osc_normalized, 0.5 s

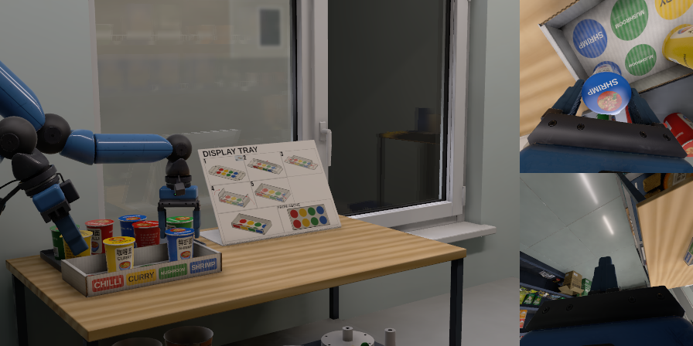R 346 -261 1023, 44 0 -90, 0 100 0, 0. L 629 271 903, 0 -1 -100, -94 33 0, 78. Base. Camera 290 -1612 1357, 28 95 -16, 96 -29 -2

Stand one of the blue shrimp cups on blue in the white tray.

[0.000, 0.000, 0.000, 0.000, 0.000, 0.000, 1.00, -0.001, -0.001, -0.003, 0.000, 0.000, 0.000, -0.98, 0.000, 0.000, 0.000]
